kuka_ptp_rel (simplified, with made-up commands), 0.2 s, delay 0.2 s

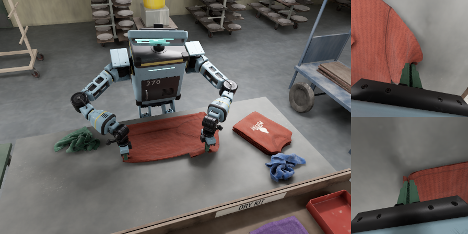R joints 82 55 -84 101 70 -75 -44, 468 -311 843, 6 1 -100, -100 -2 -6, 3. L joints 92 28 -85 77 75 -83 -40, 569 174 894, 6 1 -100, 100 1 6, 3. Torso joints 474. Base. Camera 1445 -306 2004, -72 22 -66, 28 96 3

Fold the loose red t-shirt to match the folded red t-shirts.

R: PTP_REL {A1 -0.22, A2 1.72, A3 0.33, A4 2.88, A5 -0.99, A6 0.64, A7 1.28}
R: GRIP(5.4)
L: PTP_REL {A1 0.64, A2 3.18, A3 0.62, A4 7.89, A5 -0.92, A6 -1.12, A7 4.45}
L: GRIP(0.0)
